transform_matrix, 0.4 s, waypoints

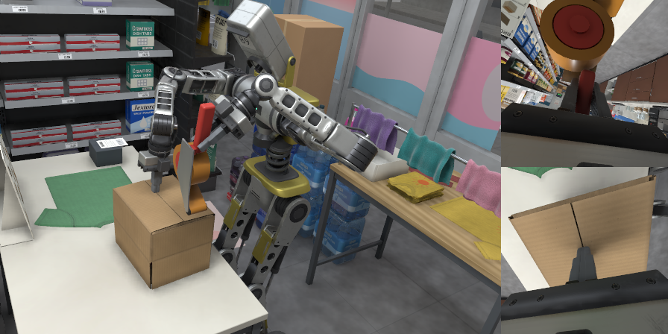R 488 91 220, 8 0 -100, -99 -9 -8, 0. L 474 337 484, 77 -4 -64, -9 98 -17, 22. Base. Camera 942 1235 956, -51 -73 -46, -85 52 12
right matrix: 0.090 -0.993 0.079 0.488 -0.996 -0.090 0.004 0.091 0.003 -0.079 -0.997 0.220; gripper: 0.000
left matrix: -0.632 -0.087 0.770 0.474 -0.189 0.981 -0.044 0.337 -0.752 -0.173 -0.636 0.484; gripper: 0.022
base: 0.000 0.000 0.000

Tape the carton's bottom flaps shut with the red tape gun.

right matrix: 0.105 -0.963 0.247 0.491 -0.994 -0.093 0.058 0.090 -0.033 -0.251 -0.967 0.217
left matrix: -0.631 -0.087 0.771 0.474 -0.192 0.980 -0.047 0.337 -0.752 -0.178 -0.635 0.485; gripper: 0.000
